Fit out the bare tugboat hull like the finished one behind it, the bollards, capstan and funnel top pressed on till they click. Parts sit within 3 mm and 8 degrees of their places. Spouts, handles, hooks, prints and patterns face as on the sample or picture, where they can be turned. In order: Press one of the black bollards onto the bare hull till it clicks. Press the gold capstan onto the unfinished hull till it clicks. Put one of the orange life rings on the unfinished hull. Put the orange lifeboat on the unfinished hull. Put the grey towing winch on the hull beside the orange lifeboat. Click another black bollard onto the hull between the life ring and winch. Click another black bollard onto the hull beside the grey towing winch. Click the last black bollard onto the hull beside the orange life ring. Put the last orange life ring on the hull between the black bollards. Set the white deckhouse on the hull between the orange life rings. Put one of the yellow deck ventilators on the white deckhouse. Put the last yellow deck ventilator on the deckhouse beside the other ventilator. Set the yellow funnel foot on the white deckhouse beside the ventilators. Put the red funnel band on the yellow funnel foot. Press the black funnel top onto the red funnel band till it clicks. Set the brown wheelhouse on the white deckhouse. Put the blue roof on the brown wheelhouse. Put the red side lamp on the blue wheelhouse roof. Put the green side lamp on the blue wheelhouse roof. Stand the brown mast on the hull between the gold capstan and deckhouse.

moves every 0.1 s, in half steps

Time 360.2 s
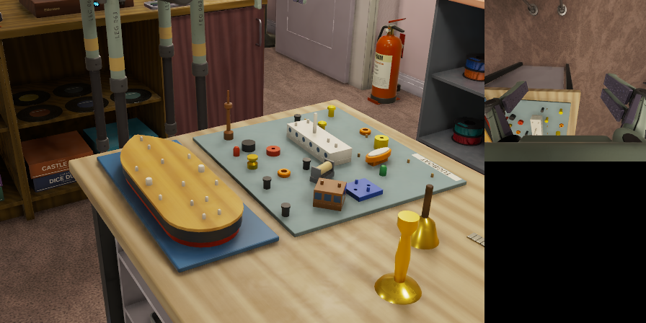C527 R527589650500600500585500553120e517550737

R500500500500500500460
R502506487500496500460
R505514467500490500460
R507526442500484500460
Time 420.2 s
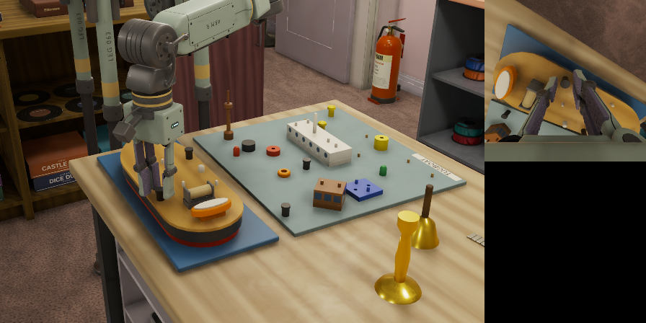C527 R468625473500600500415500552028e510561553

hold
R502488501
R504466501
R516446501
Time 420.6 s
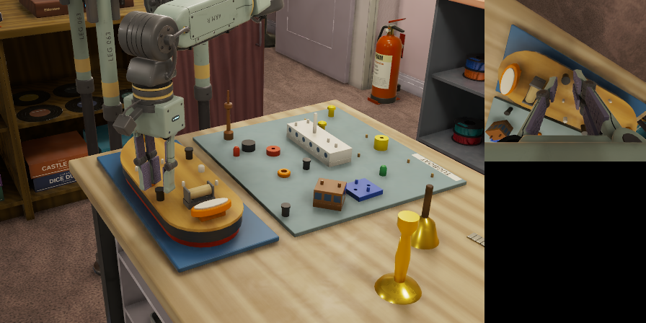C527 R468621473500600500415500552028e510560553

R534438503
R561446506500500500506
R586464508
R602484509
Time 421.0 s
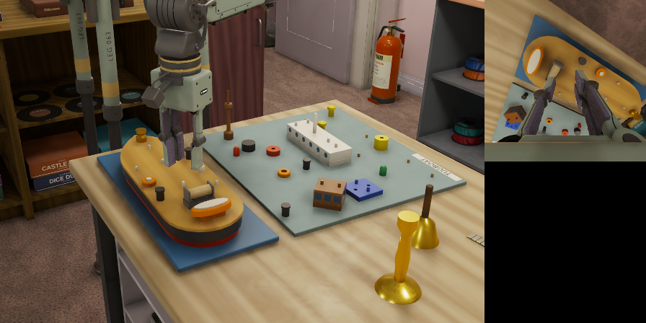C527 R479611474500600500415500552034e514555558

R604504508
R604520508
R606530509
R599538509
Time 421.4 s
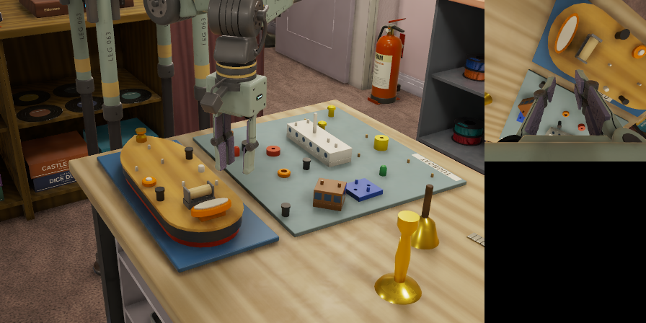C527 R501614476500600500415500553034e522558564

R599546509
R588552507
R572554506
R549552506
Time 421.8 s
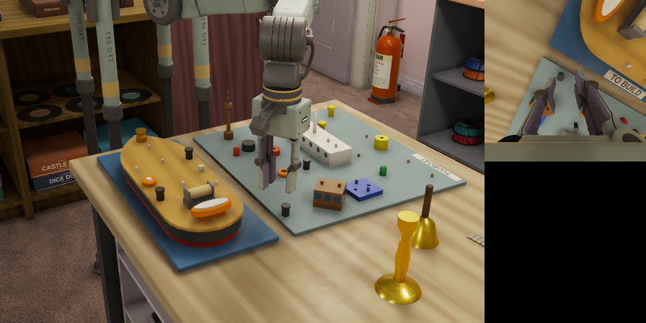C527 R520626478500600500415500552034e527564567

R525544502
R507530500
R500512500
hold
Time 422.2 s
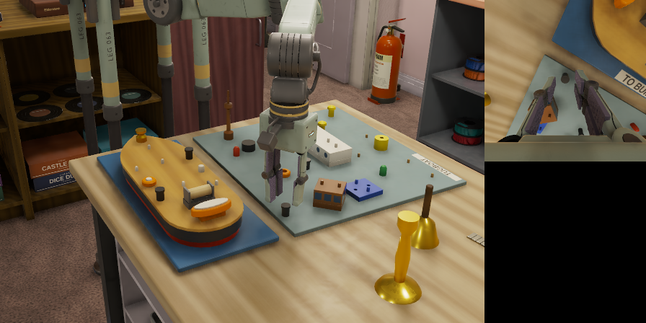C527 R522631478500600500415500553034e528567568

hold
R500512500
R502524501
R502528501
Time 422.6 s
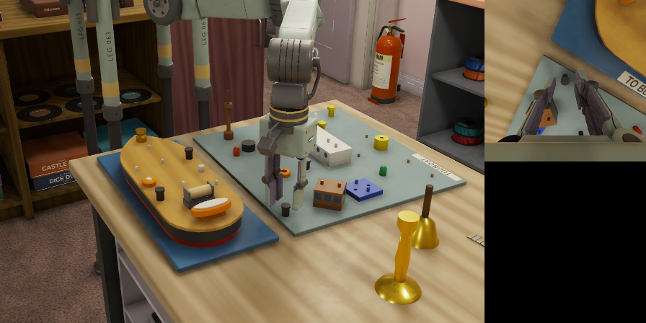C527 R522634478500600500415500552034e528568568

R500520500
R500510500
hold
R500500500
R500500500500498500474
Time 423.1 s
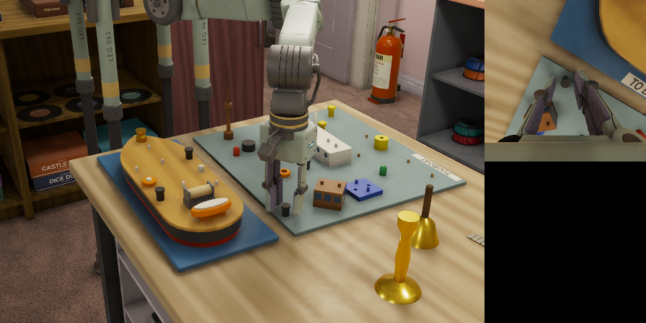C527 R522636478500600500415500552034e529569568

hold
hold
hold
hold
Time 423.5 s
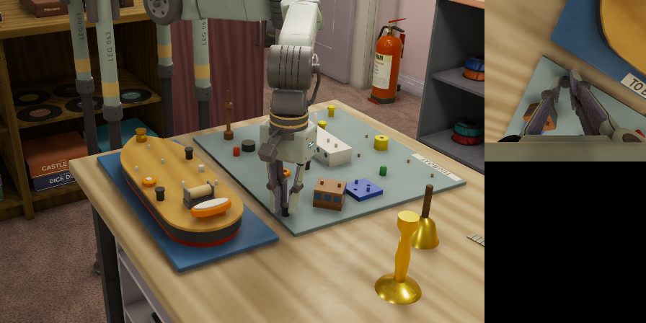C527 R522636478500600500414500552015e529569568

hold
hold
hold
R498490499
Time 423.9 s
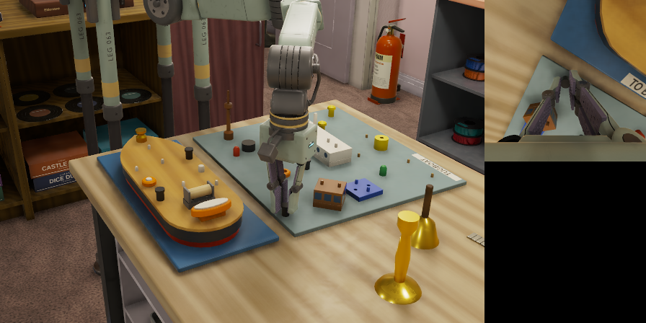C527 R522636478500600500414500552014e529569568

R497470501
R482452505
R461440513
R434440517
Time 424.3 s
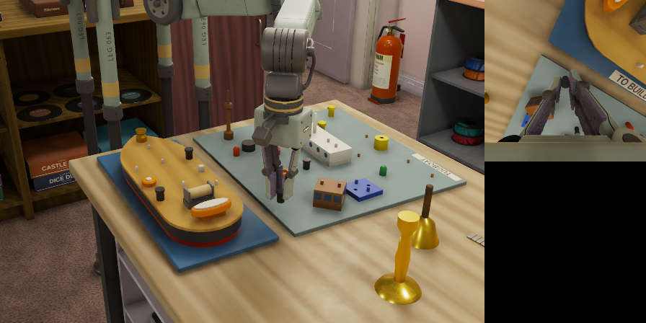C527 R519628479501600500414501552014e529565569

R420444520
R411452523502502501500
R408464524
R415480521
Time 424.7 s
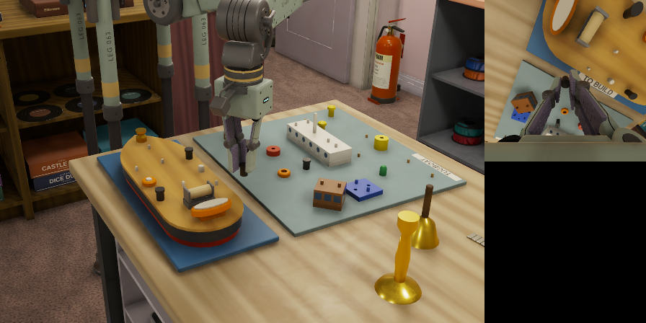C527 R501618484501600500415501552014e528558570

R434500517
R457514510
R480526506
R494524501
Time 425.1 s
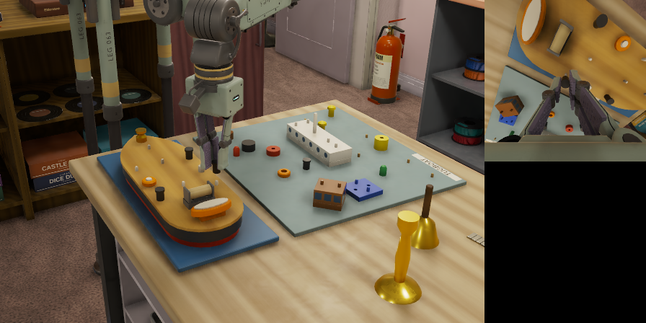C527 R491619486500600500415500552014e527557569

R500514500
hold
hold
hold
R502504501
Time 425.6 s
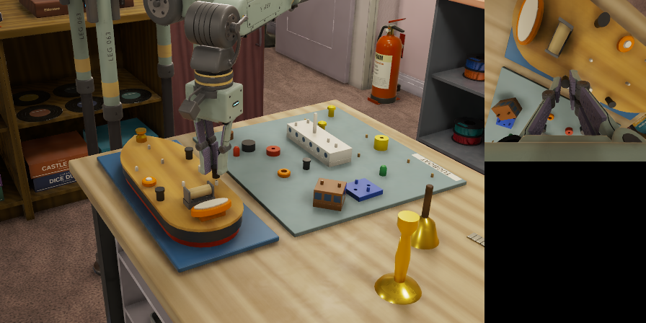C527 R491621486500600500415500552014e527558569

R502508501
R500512500
R500512500
R500512500
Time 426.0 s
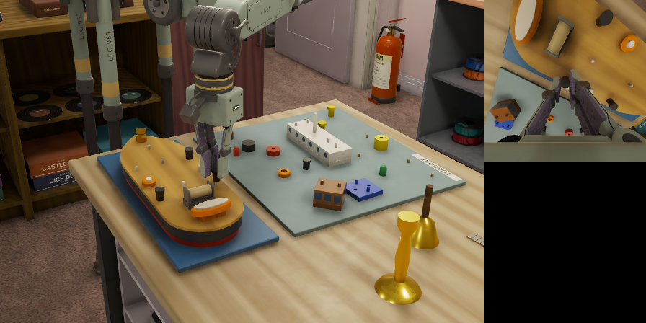C527 R491623486500600500415500552014e527559569

R500510500
R500510500
R500510500
R500512500
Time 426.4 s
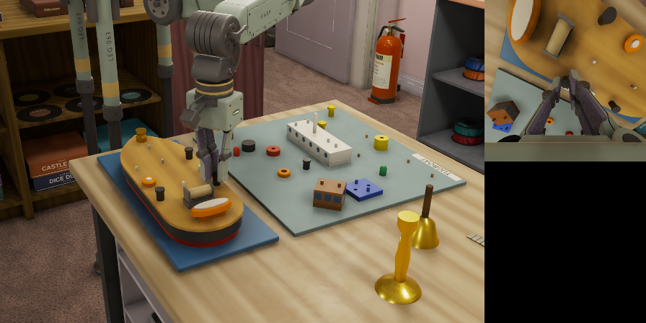C527 R491625486500600500415500552014e527560569

R500516500
R500520500
R500524500
hold
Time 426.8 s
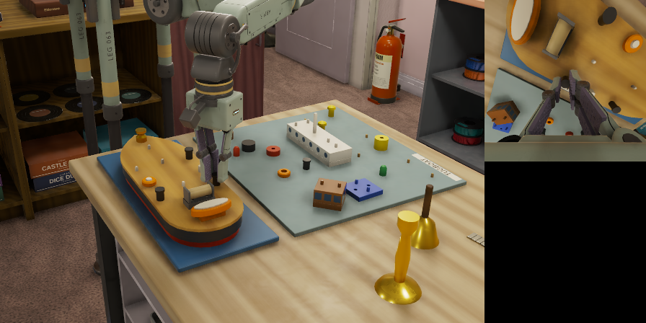C527 R491625486500600500415500552013e527560569

hold
R500512500
R500502500502500501510
R500500500502500501508
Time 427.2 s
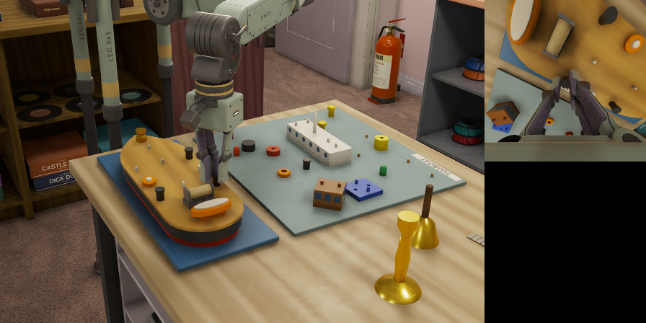C527 R491626486500600500415500552017e527560569

hold
hold
R500496500
R500486500
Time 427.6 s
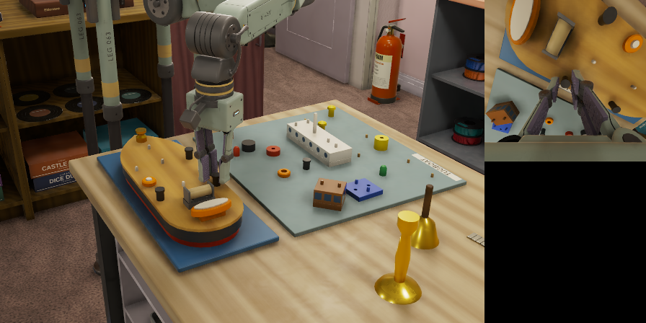C527 R491625486500600500415500552022e527560569

R500478500500500500478
R500482500
hold
hold
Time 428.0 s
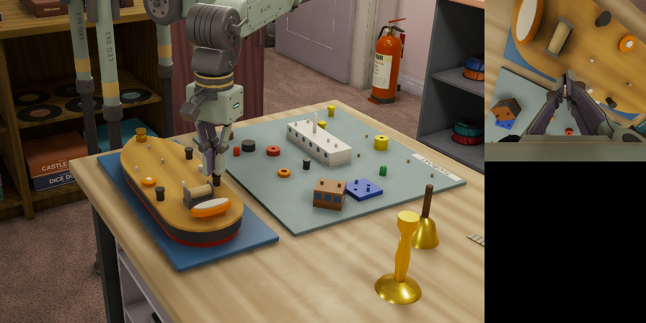C527 R491622486500600500415500552003e527559569

hold
hold
hold
R500506500
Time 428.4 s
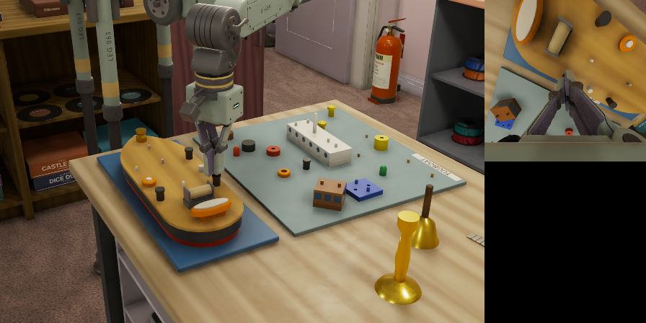C527 R491622486500600500415500552000e527559569

R500510500
R500512500
R500512500
R500516500
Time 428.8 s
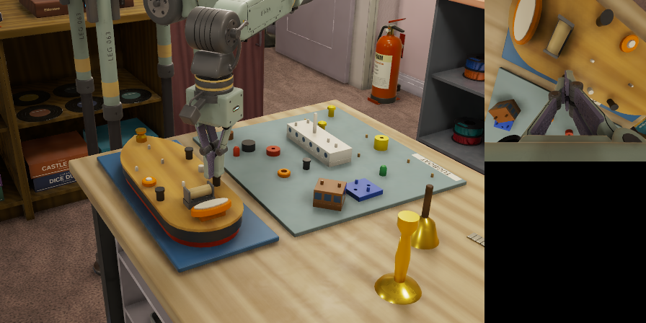C527 R491623486500600500415500552000e527559569

R500520500
R500526500
R500530500
hold
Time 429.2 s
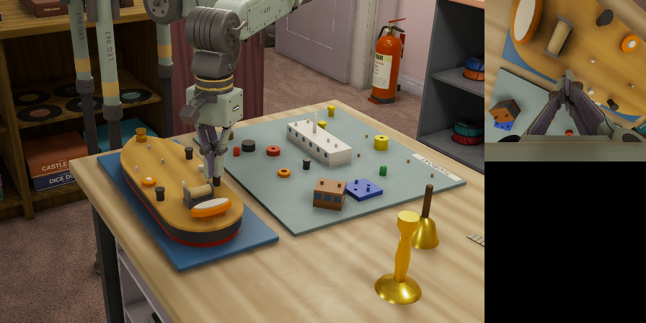C527 R491623486500600500415500552000e527560569

hold
R500506500
R502482501
R507462504
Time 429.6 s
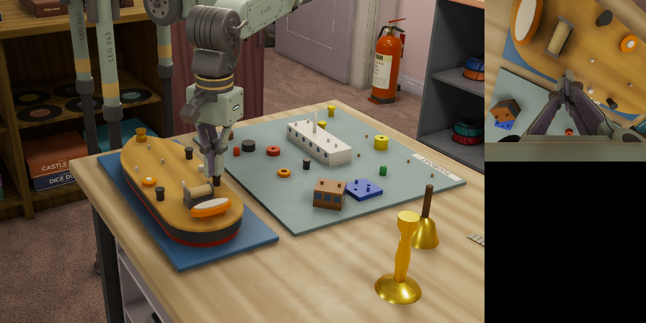C527 R492622486500600501415500552000e527559569

R517450514
R540464533
R563482553500500500534
R584496569
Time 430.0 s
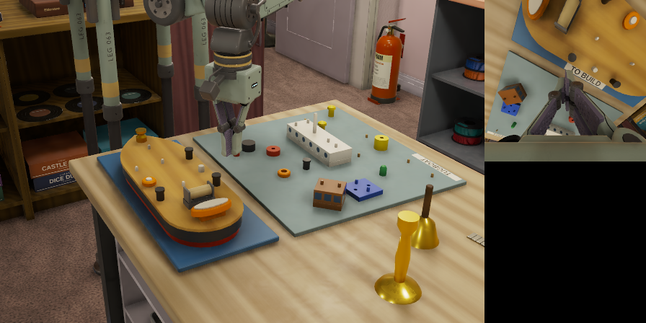C527 R501615494500600500415500552001e532555577

R589504572
R591516573
R591522573
R588528574
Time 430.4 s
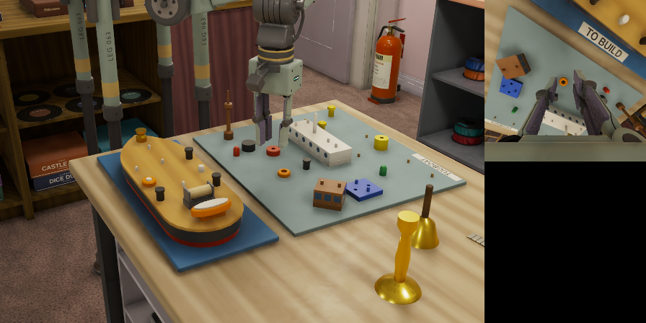C527 R518618507500600500415500552029e541556595

R585534572
R579542566
R563546550
R538546530
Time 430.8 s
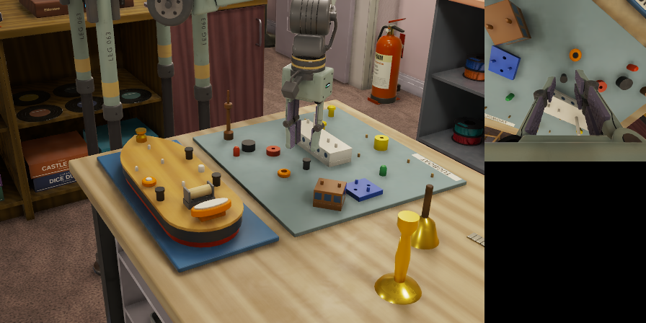C527 R535627521500600500415500552034e547560610

R517538514
R505524503
hold
hold
hold
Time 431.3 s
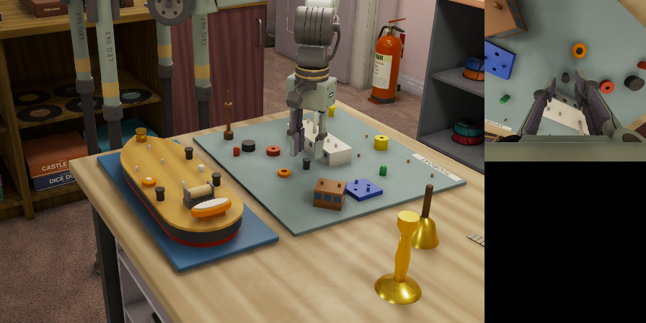C527 R536631522500600500415500552034e548562612

R500512500
R499524502
R499528502
R500520500
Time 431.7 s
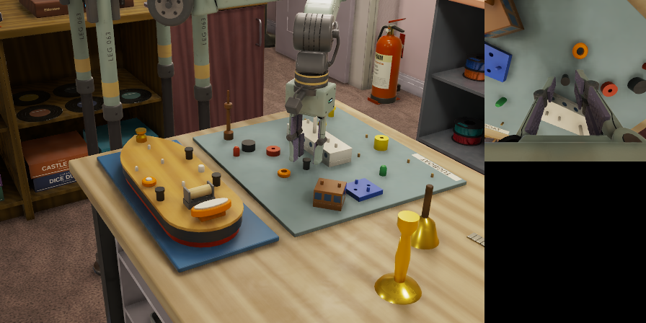C527 R536634522500600500415500552034e548564611

R498512499
hold
R500500500
R502498501500500500474
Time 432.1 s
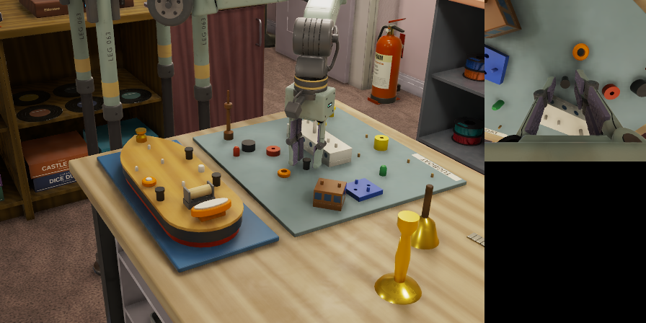C527 R536636522500600500415500552034e548565611

hold
R500500500
hold
hold
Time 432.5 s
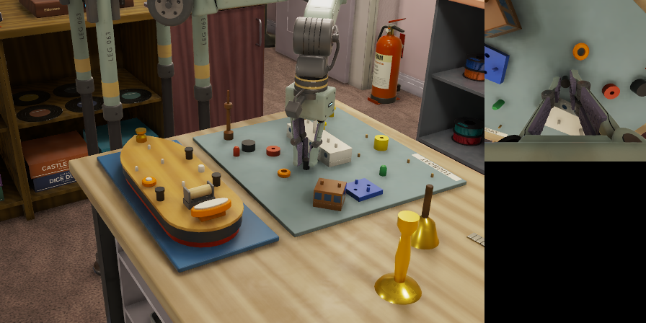C527 R536636522500600500415500552015e548565611

hold
hold
hold
R500498500
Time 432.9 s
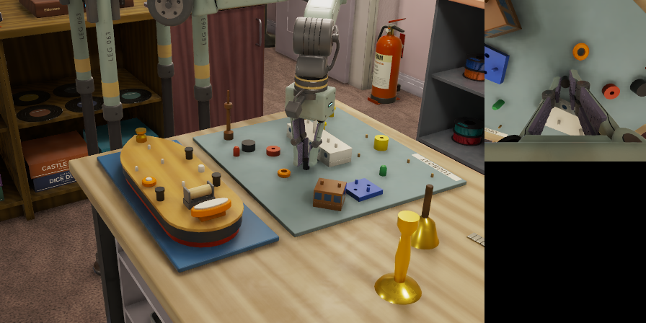C527 R536636522500600500415500552014e548565611

R497482498
R489466495
R466456490
R439458484
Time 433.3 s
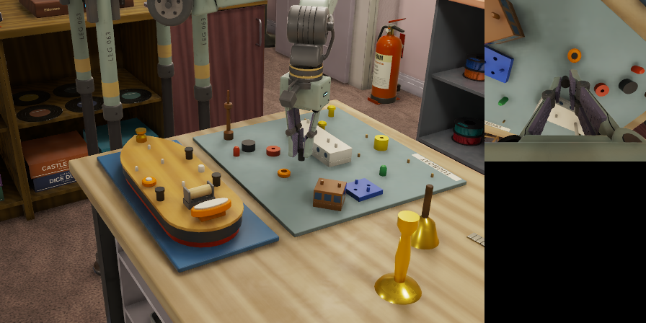C527 R531629521500600500415500552014e547562610

R414460478
R399464472
R395470470
R394472469
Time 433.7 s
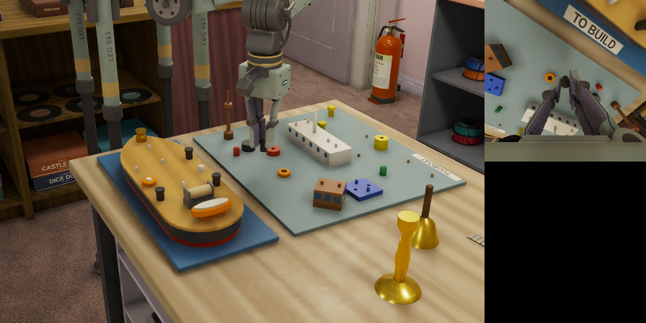C527 R511622515500600500415500552014e544556601

R394476469
R391478470
R393482471
R391484470
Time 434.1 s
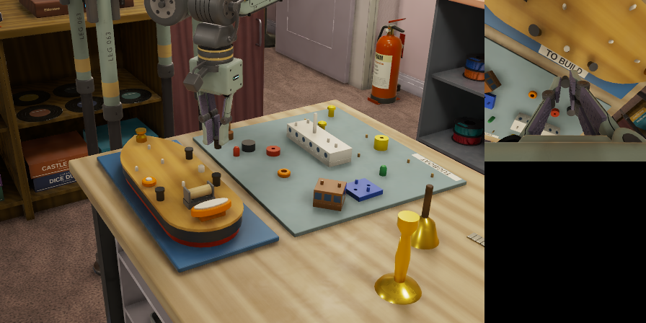C527 R488618509500600500415500552014e537553587

R391488470
R392490468
R394494469
R394498469
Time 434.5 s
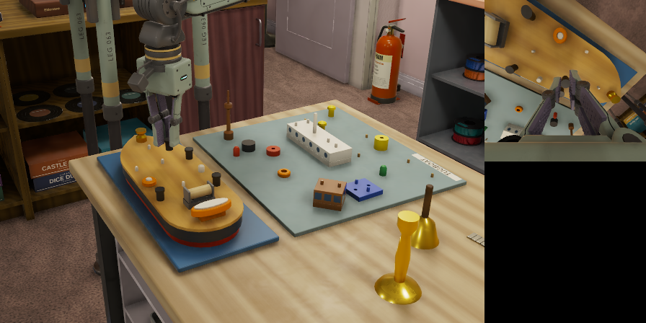C527 R466616503500600501415500552014e527551572

R409508474
R427516481
R457524489
R484526495
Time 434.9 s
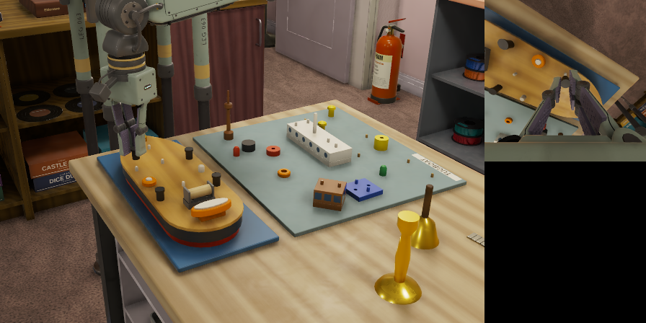C527 R453619500500600501415500552014e518552562

R498518499
hold
hold
R500500500
R500502500
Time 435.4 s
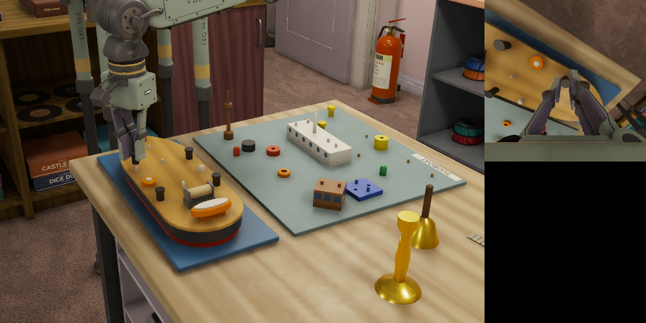C527 R453621500500600500415500552014e518553562

R500506500
R501508498
R501510498
R500510500
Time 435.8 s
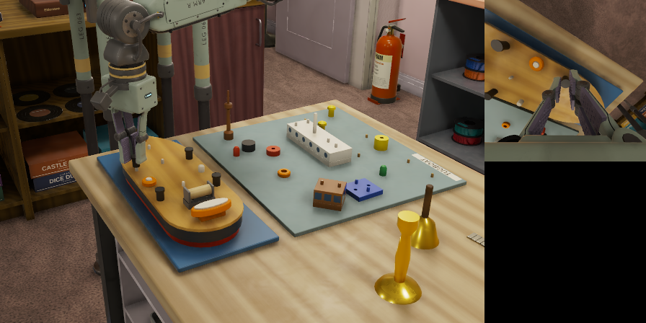C527 R453623499500600500415500552014e518554562

R500512500
R500512500
R500512500
R500510500
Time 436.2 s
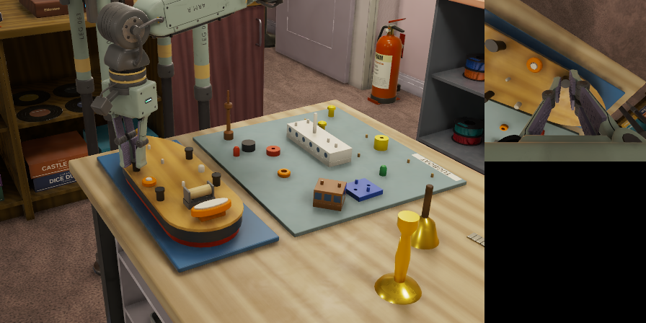C527 R453625500500600500415500552014e518555562

R502512501
R502516501
R502522501
R500524500
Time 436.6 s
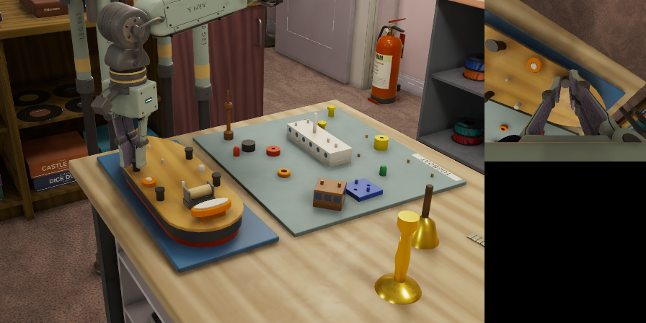C527 R453625500500600500415500552014e519555562

R500526500
hold
hold
hold
